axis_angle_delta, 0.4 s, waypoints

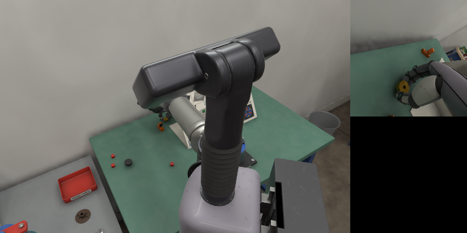R 387 -653 865, -1 0 -100, -50 -87 0, 20, tips 13 22 104, 20 55 105, 5 54 105, -8 34 55. Base. Camera 34 296 1721, 23 -73 -64, -96 -26 -5

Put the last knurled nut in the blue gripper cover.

position: 0.1 0.0 0.6; gripper: 0.5; thumb: 0.1 1.3 -0.3; index: -0.1 -0.4 -0.1; middle: 0.0 -0.8 -0.3; ring: 0.0 0.0 -0.4
base: 0.0 0.0 0.0
